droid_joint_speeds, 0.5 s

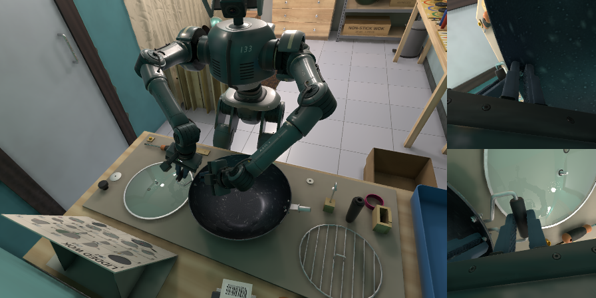R joints 105 -3 -125 63 -69 83 -123, 529 -47 110, 0 -32 -95, 1 -95 32, 17. L joints 94 25 -125 70 -6 56 135, 507 27 93, -23 -80 -56, 61 33 -72, 8. Torso joints 350. Base. Camera 951 367 748, -63 -35 -69, -39 91 -10

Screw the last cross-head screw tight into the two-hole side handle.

[0.00, 0.00, 0.00, 0.00, 0.00, 0.00, 0.00, 1.00, -0.02, 0.10, 0.14, 0.16, -0.29, -0.19, -0.69, 0.95, 0.000, 0.000, 0.000, 0.000]
